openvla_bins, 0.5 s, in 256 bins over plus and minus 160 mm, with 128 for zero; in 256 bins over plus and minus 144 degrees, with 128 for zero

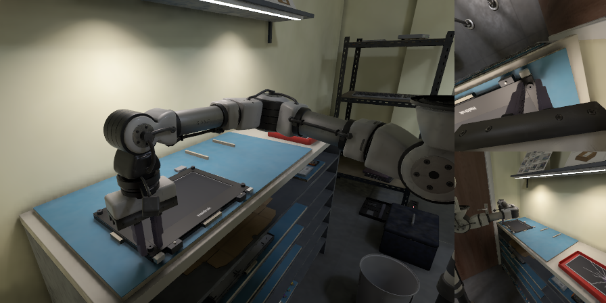R -147 177 479, 2 93 36, -75 25 -61, 21. Base. Camera 376, -2 -93 -36

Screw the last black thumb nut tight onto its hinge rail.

128 128 128 127 77 108 49 128 128 128
